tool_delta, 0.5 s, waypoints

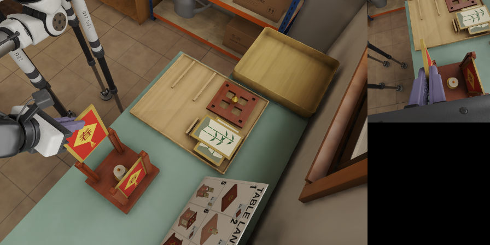R -226 516 252, 37 77 53, 82 0 -57, 4. Base. Camera 875, 4 89 45, 100 -4 0

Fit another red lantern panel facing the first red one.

R423500592500500500496 B500500500
